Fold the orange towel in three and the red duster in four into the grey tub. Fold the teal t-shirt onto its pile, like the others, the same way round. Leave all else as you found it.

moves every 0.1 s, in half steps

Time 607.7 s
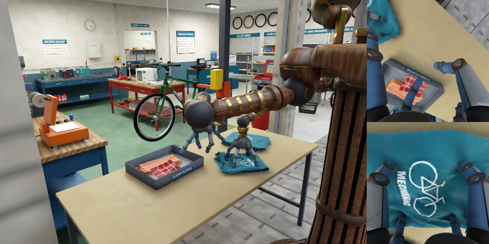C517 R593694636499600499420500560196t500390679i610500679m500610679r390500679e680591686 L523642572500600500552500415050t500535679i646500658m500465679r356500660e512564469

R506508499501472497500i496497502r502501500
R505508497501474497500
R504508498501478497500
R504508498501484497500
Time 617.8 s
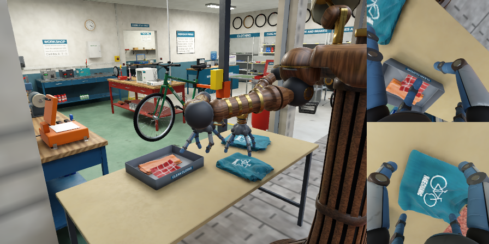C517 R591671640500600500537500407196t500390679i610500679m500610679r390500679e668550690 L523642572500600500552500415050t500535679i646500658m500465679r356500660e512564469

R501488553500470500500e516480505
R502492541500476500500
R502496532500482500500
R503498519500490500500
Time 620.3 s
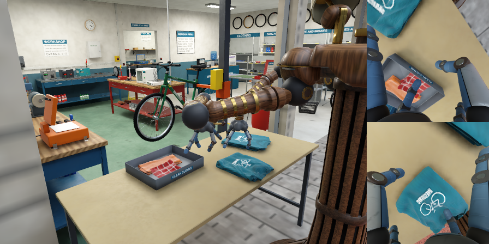C517 R591669654500600500565500424149t500411679i644500659m500580679r354500658e674547692 L525645584500600499567499426060t500540679i646500658m500460679r356500660e509568482

R501500511500490500500t500508500m500488500 L510510533500486500500
R501502511500492500500t500508500m500488500 L509510531500486500500e494508538
R501500511500492500500t500508500m500488500 L511510530501486502500
R503500510500490500500t500509500m500488500 L512510530501484502500
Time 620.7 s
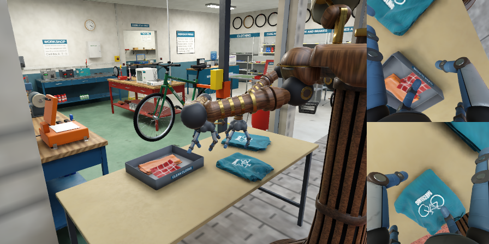C517 R590670657500600500570500429124t500422679i644500659m500566679r354500658e674547692 L527648592500600499575500434060t500540679i646500658m500460679r356500660e508570490

R502500508500490500500t500509500m500488500 L514510529502484499500
R502502508500492500500t500509500m500488500 L514510529502486499500
R502502508501492502500t500511500m500488500 L512512530500486500500
R501502506500492500500t500512500m500488500 L514512529500488500500
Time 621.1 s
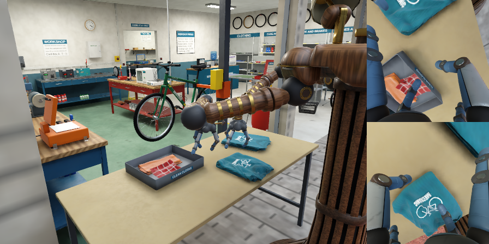C517 R590670659500600500575500434098t500434679i644500659m500551679r354500658e675548692 L529651598501600499582499443060t500540679i646500658m500460679r356500660e508574496

R501500506500494500500t500512500m500488500e492500497 L516510528500492500500
R499500507500496500500t500513500m500495500 L516512528500496500500e499504538
R499500507t500513500m500495500 L515512526500498500500e501504542
R501502506499498498500t500513500 L514512529500498500500
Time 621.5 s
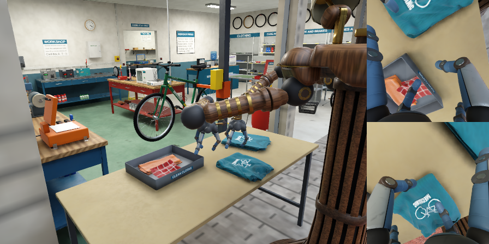C517 R590671661501600500577500437072t500450679i644500659m500542679r354500658e674547692 L532654604501600499585498447060t500540679i646500658m500460679r356500660e508576504

R501502506497498499500t500504498m500492498r501500501 L514512529
R499502507t500502500m500499500r499500500 L517514530499500498500
R499502507499498498500t500502500m500499500 L519514529497500499500
R501502506t500512497i499500500m500488495r504500503 L518514527
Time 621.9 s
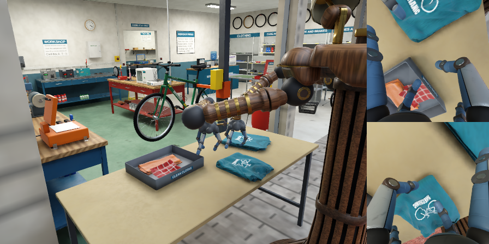C517 R589672662502600499578498438062t500456679i644500659m500538679r353500657e674549692 L535657611502600497585497447060t500540679i646500658m500460679r356500660e509578512

R501502506t500502500i502500498m500502500r501500500 L516514528500498500500
R500504504497500499500t500501500i504500497r497500497 L518514527
R500504504497498499500t500497502i505500496r495500496 L518516527499498498500e506506539
R501504506 L517516525e508508539
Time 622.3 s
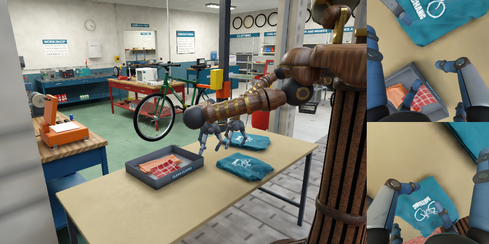C517 R589673664503600497579496439059t500460679i645500659m500538678r357500661e674550692 L539661617503600496586496449060t500540679i646500658m500460679r356500660e510580519

R500504504r496500496 L517516525e509512536
R500504504499498498500r498500498 L518518522500498500500
R500502504 L518518522499498498500
R499502503 L517518521
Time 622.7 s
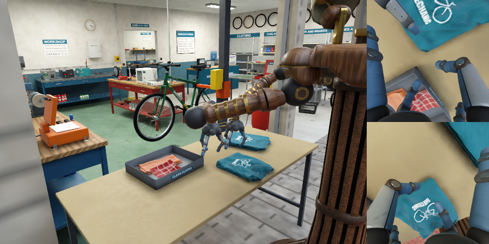C517 R588674665504600497580495440060t500460679i646500658m500539678r354500657e673551692 L542665623504600496586494450060t500540679i646500658m500460679r356500660e512583526

R501506502497500499500 L519518520500498500500
R503506501497498499500 L518518518498498501500
R501506502 L520520517497500499500
R501506502 L519522515
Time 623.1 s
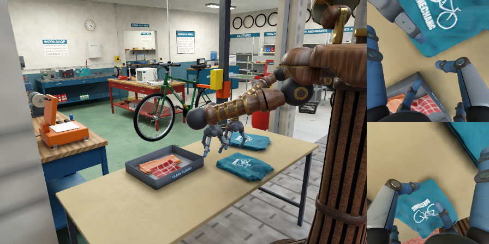C517 R588675666504600495580494441060t500460679i646500658m500539678r354500657e673553692 L546670627505600494587493451060t500540679i646500658m500460679r356500660e514586532

R503508501499500498500 L520522513
R502510499 L517524512e511512522
R502512499 L517526512499500498500e511512523
R502512499498500501500 L517524512e511512523
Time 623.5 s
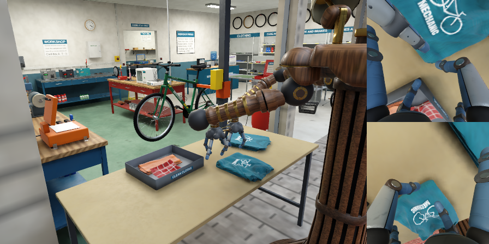C517 R588678666505600495580493441060t500460679i646500658m500539678r354500657e672555692 L549676630505600493586492450060t500540679i646500658m500460679r356500660e517589536

R500512500 L513522509
R500510500500500500500 L511518508
R502506499 L509514505
R503502496 L505508502
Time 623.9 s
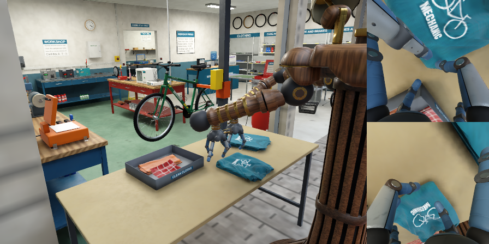C517 R588680666505600494580492441060t500460679i646500658m500539678r354500657e672557691 L552680632506600493586492450060t500540679i646500658m500460679r356500660e518591539

R501500497
hold
hold
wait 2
R504506498 L504506498
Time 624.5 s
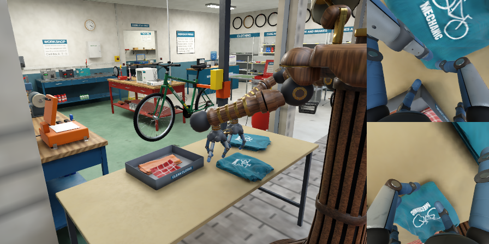C517 R588681666505600494580492441060t500460679i646500658m500539678r354500657e672557691 L552681633506600493586492450060t500540679i646500658m500460679r356500660e518592539

R503516496499500498500e491514495 L503514496
R503526496e486518494 L503524496
R503530496 L503530496500498500500
R503532496 L505532497
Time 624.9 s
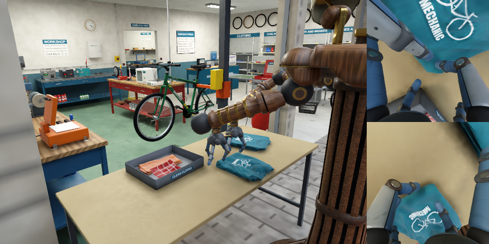C517 R588687666506600494580491441060t500460679i646500658m500539678r354500657e670560691 L552687632506600493587491451060t500540679i646500658m500460679r356500660e520595539

R503532496 L505530497
R505530496 L505530497
R505526497 L504526498e508510507
R504520498 L503520496e505506506
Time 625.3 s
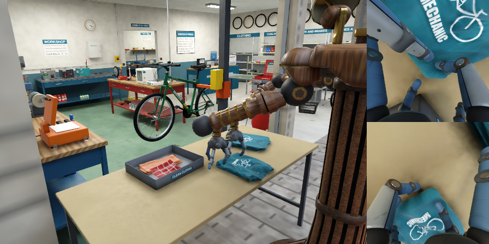C517 R589694665506600493580491441060t500460679i646500658m500539678r354500657e670565690 L553693632506600493587491451060t500540679i646500658m500460679r356500660e521598539

R501514497 L501512497e504506505
L502506499e504504505
hold
hold
Rm500501501
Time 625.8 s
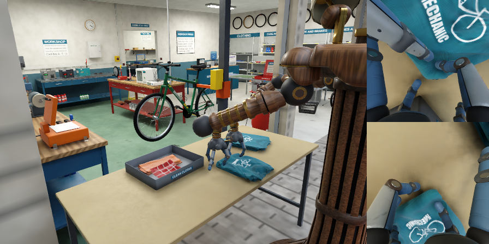C517 R589695665506600494580491441060t500460679i646500658m500540679r354500657e669567689 L553695632506600493587491451060t500540679i646500658m500460679r356500660e522598539

hold
hold
hold
hold
Lt500501500
R501500497
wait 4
Rt500506500m500495500 Lt500496500m500505500r498500498
R505498496 L504500498t500495500
R506498495t500506500m500495500 L505500496
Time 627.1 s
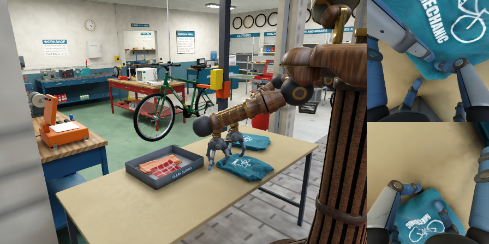C517 R589695664506600494580491441051t500465679i646500658m500536679r354500657e669567689 L553695632506600493587491451053t500536679i646500658m500464679r357500661e522598539

Rt500506500m500495500 L506498495t500495500m500505500r497500497
R505500496t500506500m500495500 Lt500495500m500505500
R506498495t500506500m500495500 L505500497t500495500m500505500
Rt500506500m500495500 L505500497t500495500m500505500
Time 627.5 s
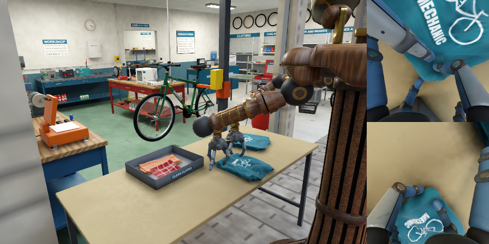C517 R590695664506600494580491441039t500472679i646500658m501531679r354500657e670566690 L554695631506600493587491451042t500531679i646500658m500469679r358500661e522599539

R505500497t500506500m499495500 L505498496t500495500m500505500
R505500497t500506500m499495500 L505498496t500495500m500505500
R505500496t500506500m500494500 L505500496t500495500m500505500
R505500496t500506500m500495500 L507500496t500495500m500505500
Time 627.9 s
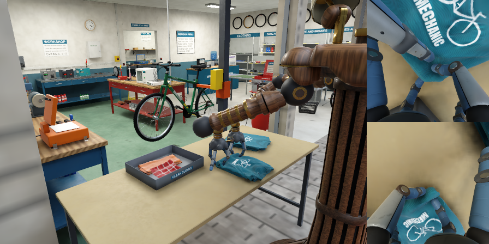C517 R591695663506600494580491441027t500480679i646500658m500526679r354500657e670566690 L555695631506600493587492451031t500526679i646500658m500475679r358500661e522599538

R507500496t500506500m500494500 L505500497t500495500m500505500
R505500497t500506499m500494499 L505500496t500494500m500506500
R505502496t500506499m500494499 L505500496t500494500m500506500
R506502495t500506499m500493499 L505500497t500494499m500506499
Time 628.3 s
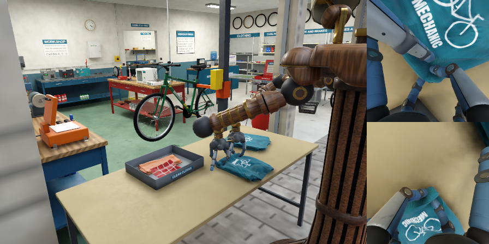C517 R592695662506600494580491441016t500486679i646500658m500521679r354500657e671566690 L556694630506600493587492451020t500520680i646500658m500480680r358500661e522599538

Rt500506500 L505502497t500493499m500507499
R505500497t500506499m500499499 L505502496t500493499m500507499
R506502495t500507496i499500501m500490495r501500501 L505500496m500506499
R506502495t500518488i496500503m500473484r506500505 L505500496t500500499m500507499
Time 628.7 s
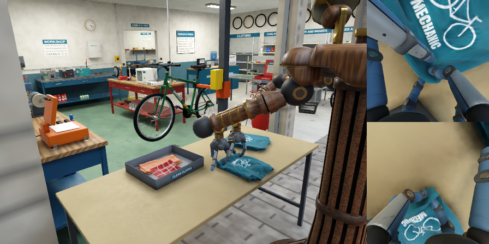C517 R593695662506600494580491441009t500490679i646500658m500518679r354500658e672566690 L557694630506600493587492451012t500515680i646500658m500484680r358500661e522599538

R506500495t500527481i493500506m500460473r507500506 L505500496m500508499
R506500495t500528480i492500506m500461470r508500506 L506502495m500508498
R506500495t500527480i492500506r508500506 L506502495m500509499
Ri492500506r508500506 L505500497t500498499m499509499
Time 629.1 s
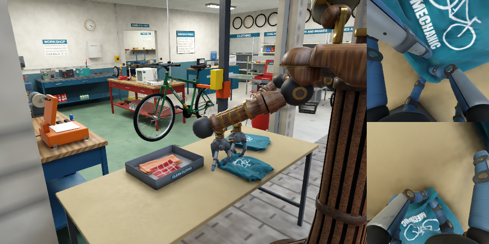C517 R593695661506600494580491441003t500492677i636500665m499514677r364500665e672566691 L558694629506600493587492451010t500518679i646500658m501488682r358500661e522600538

R505502497i492500505r508500505 Lt500487493i498500501m499521487r498500498
Ri492500505r508500505 Lt500475485i495500504m499535472r501500501
Ri492500505r508500505 L503502496t500468479i492500506m499543461r505500504
Ri492500505r508500505 Lt500470480i492500506m499542463r507500506
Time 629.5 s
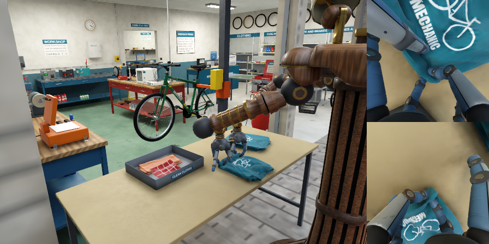C517 R594695661506600494580491441003t500492677i627500672m499514677r373500672e672566691 L558695629506600493587492451004t500514678i640500663m501491680r362500664e522600538

Ri491500505r509500505 Li492500506r508500506
Ri493500504r508500504 Li492500506r507500505
Ri495500502 Li492500505
Ri496500501r504500502 Li492500505r501500501
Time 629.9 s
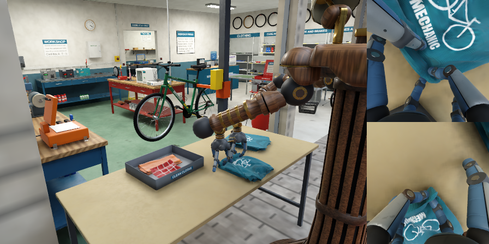C517 R594695661506600494580491441003t500492677i618500676m499514677r382500676e672566691 L558695629506600493587492451004t500514678i630500669m501491680r372500672e522600537

Ri497500501r503500501 Li492500505
Ri498500501 Li492500505r499500499
Li491500505
Lr501500500
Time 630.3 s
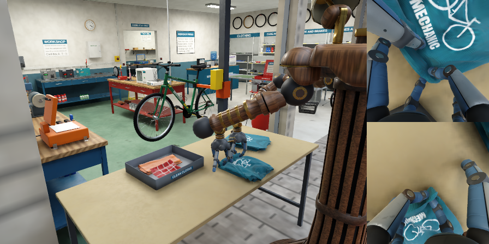C517 R594695661506600494580491441003t500492677i616500677m499514677r385500677e672566691 L558695629506600493587492451004t500514678i620500675m501491680r372500671e522600537

Lr503500502
Li497500501r505500503
Li497500501r505500503
Lr502500501
Lr501500500
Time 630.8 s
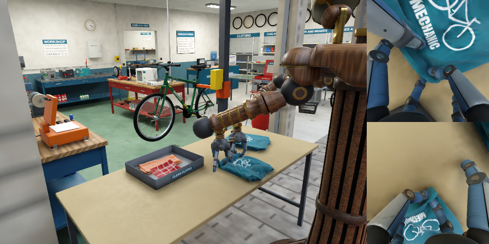C517 R594695661506600494580491441003t500492677i615500677m499514677r385500677e672566691 L558695629506600493587492451004t500514678i615500677m501491680r377500674e522600537

Lr501500500
Lr502500501
Lr504500502
R501498497 L501496497r504500502
R503486496 L501486497
R505472496497500499500 L503472496499500498500r502500501
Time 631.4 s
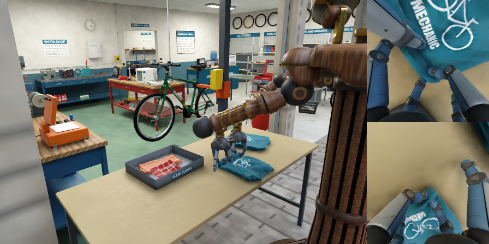C517 R594693661506600493580491441003t500492677i615500677m499514677r385500677e673565691 L558693629506600493587491451003t500514678i615500677m501491680r381500676e521599537

R505458496 L505456496r502500501
R505448493 L505446493499502498500
R509446491499500498500e504468505 L509444491499502498500e488474503
R511446490496500497500e504466503 L510446488496500497500e488474503
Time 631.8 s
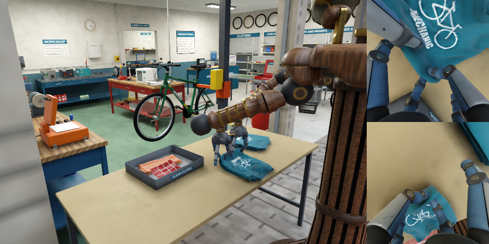C517 R595682660507599492580490441003t500492677i615500677m499514677r385500677e675559692 L560681627507599492586490451003t500514678i615500677m501491680r382500677e519595536

R511446486496500497500 L510444488r501500500e490476503
R513446485496500497500 L514446487496500497500e492478502
R514446484 L514448484r501500500
R514446484 L515446481r501500500
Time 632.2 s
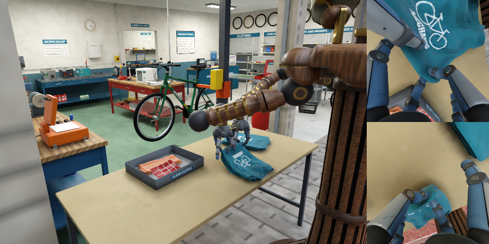C517 R598670656508599490580488441003t500492677i615500677m499514677r385500677e678551693 L562669624509599491586488451003t500514678i615500677m501491680r384500677e516590535

R514448484499500498500 L516446483
R516448483e510468502 L516448483
R516448483500500500500e512464501 L514448484500500500500
R516448483503500501500e513462500 L516448483501500502500
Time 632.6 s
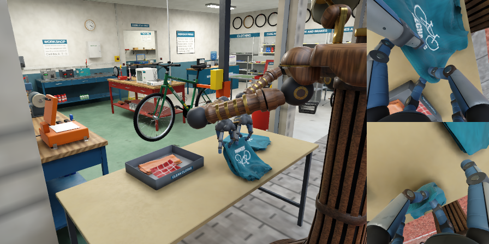C517 R601659653508599491580488441003t500492677i615500677m499514677r385500677e682542694 L565658621508599491586488451003t500514678i615500677m501491680r385500677e514585533

R518448482503500501500e513468500 L518450482501500502500e490476498
R518448482501500502500e515466499 L516448483503500501500
R516454483501500502500 L518454482503500501500
R515460486503500501500 L517460485501500502500
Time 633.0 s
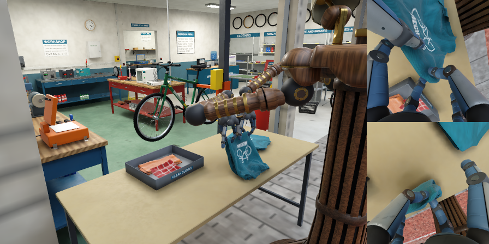C517 R605648650506600493580491441003t500492677i615500677m499514677r385500677e686534694 L569647617507600494587491451003t500514678i615500677m501491680r385500677e512581531

R513468489 L513468489501500502500
R509478491500500500500 L509478491
R506488495 L505488496
hold
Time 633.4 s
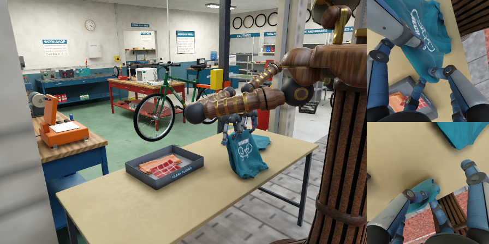C517 R606644648506600493580491440003t500492677i615500677m499514677r385500677e688530694 L570643616506600494587491451003t500514678i615500677m501491680r385500677e512579531

hold
hold
hold
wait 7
R505488496 L506488495501500502500
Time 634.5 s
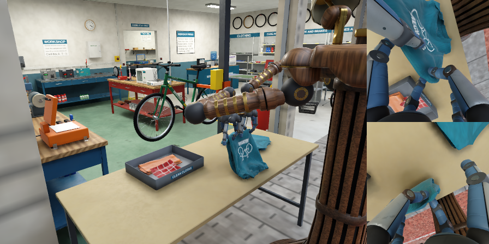C517 R606644648506600493580491441003t500492677i615500677m499514677r385500677e688531694 L570644616506600494587491451003t500514678i615500677m501491680r385500677e512579532

R507476492501500502500 L509474491
R513462489504500503500e510474497 L514462488501500502500e495476504
R514454488e511464495 L515456486502500504500
R514452487501498502500e513470496 L516452488502498504500
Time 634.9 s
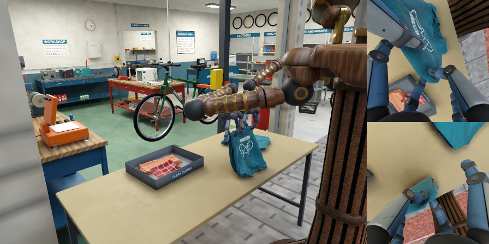C517 R608637647505600495580493440003t500492677i615500677m499514677r385500677e690524693 L573636614504600495587494451003t500514678i615500677m501491680r385500677e511574532

R513452489501498502500e515472495 L514452488501498502500
R510452493504498503500e515472495 L513452491503500501500
R510452493e515474495 L513452491503500501500
R510452493501500502500e521494501 L510452493502498504500e495450509
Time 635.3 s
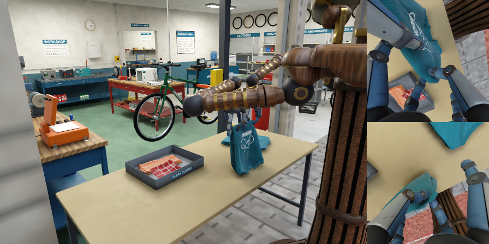C517 R610626645503600497581496442003t500492677i615500677m499514677r385500677e694517691 L575626612503600497587496451003t500514678i615500677m501491680r385500677e510569533

R507452496503500501500e523512506 L509452496e495428509
R508452498503498501500 L510450497501500502500e494442505
R506450499501498502500 L509450496e497464504
R505448497e515502504 L507448496501498502500
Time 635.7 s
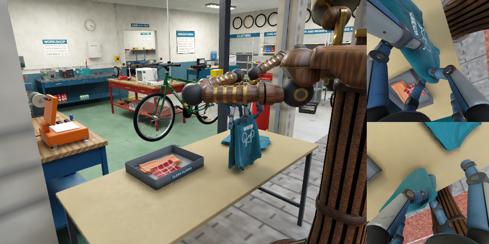C517 R611616645501600498582498442003t500492677i615500677m499514677r385500677e700516691 L577615612501600498588498452003t500514678i615500677m501490680r385500677e509556534

R505450497501500502500e516520510 L507450496
R506458499e511512504 L508456498503498501500
R504462500503498501500 L507460501
R504468500 L504468498501500502500
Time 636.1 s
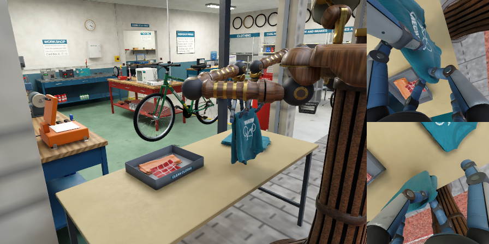C517 R612606645500600500582500443003t500492678i615500677m499514677r385500677e704516692 L578605612500600500588499453003t500513678i615500677m501490680r385500677e509550535

R504476498 L504476498
L502488499
R501496497
hold
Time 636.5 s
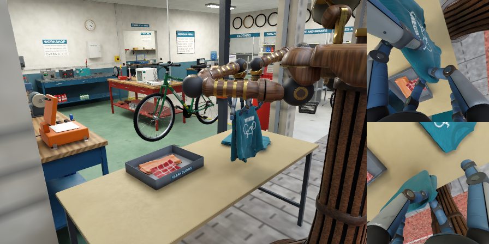C517 R613603645500600500582500443003t500492678i615500677m499514677r385500677e704515691 L578602612500600500588500453003t500513678i615500677m501490680r385500677e510548536

L501498497
hold
hold
L503498496
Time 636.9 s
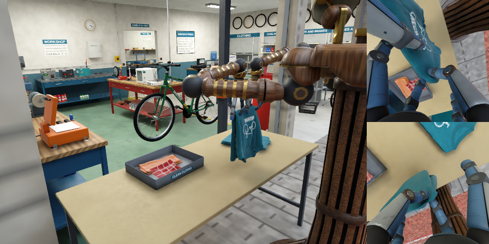C517 R613603645500600500582500443003t500492678i615500677m499514677r385500677e704515691 L578602612500600500588500453003t500513678i615500677m501490680r385500677e510548536

hold
hold
L501498497
hold
hold
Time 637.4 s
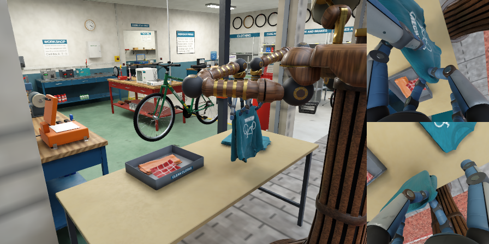C517 R613603645500600500582500443003t500492678i615500677m499514677r385500677e704515691 L578602612500600500588500453003t500513678i615500677m501490680r385500677e510548536

hold
hold
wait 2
B500499500
B500493501
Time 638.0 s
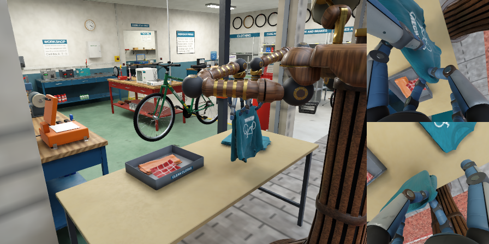C517 R613603645500600500582500443003t500492678i615500677m499514677r385500677e704515691 L579602612500600500588500453003t500513678i615500677m501490680r385500677e510548536

R502498499 B499485503
B498477506
B498470507
B498462508
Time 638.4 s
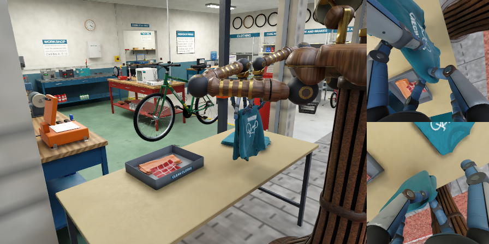C517 R619603651500600500583500444003t500492678i615500677m499514677r385500677e710515698 L586602617500600500589500455003t500513678i615500677m501490680r385500677e517548539

B497456509
B496451511
B496446512
B497442513
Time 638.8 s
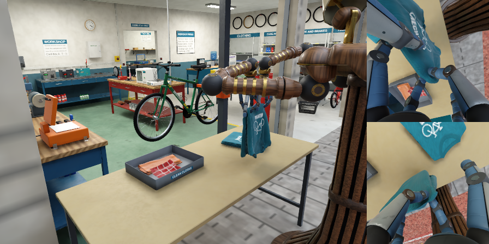C517 R633603663500600500585500447003t500492678i615500677m499514677r385500677e721515712 L601602627500600500591500458003t500513678i615500677m501490680r385500677e534548547

B497439513
B496437514
B496436514
B496437514
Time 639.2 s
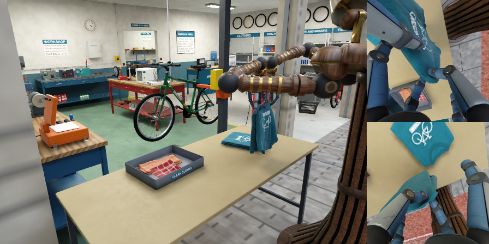C517 R650603679500600500587500451003t500492678i615500677m499514677r385500677e735515731 L619602642500600500592500462003t500513678i615500677m501490680r385500677e555548559

B497438514
B497439514
B497442513
B496447511
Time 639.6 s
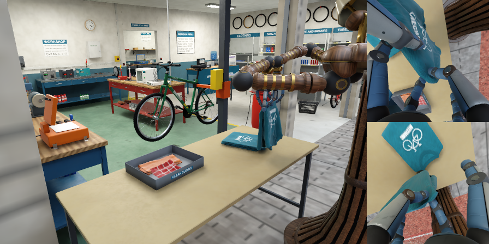C517 R664603695500600500589500455003t500492678i615500677m499514677r385500677e747515750 L635602657500600500594500466003t500513678i615500677m501490680r385500677e575548570

B497452510
B497458509
B498464508
B498471507
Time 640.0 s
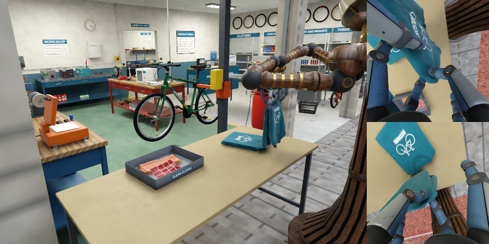C517 R674603705500600500590500457003t500492678i615500677m499514677r385500677e756515764 L646602666500600499595500468003t500513678i615500677m502490680r385500677e589548579

B499479505
B499487503
B499494501
hold
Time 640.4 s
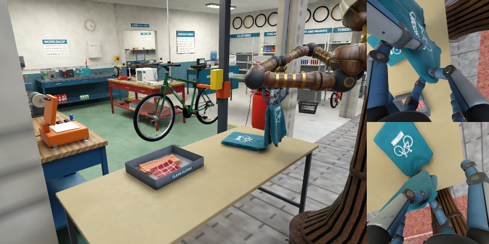C517 R677603708500600500591500458003t500492678i615500677m499514677r385500677e759515769 L649602669500600499595500469003t500513678i615500677m502490680r385500677e594548582

hold
hold
hold
hold
